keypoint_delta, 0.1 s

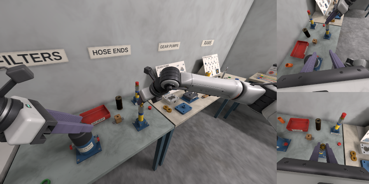R 17 331 414, -34 79 51, 84 1 54, 23. L -192 265 210, 33 79 51, 84 0 -55, 56. Base. Camera 1329, 0 54 84, 100 0 0

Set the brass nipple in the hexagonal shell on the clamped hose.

R503503500522502514483501490 L501500501499500500499500500 B500500500
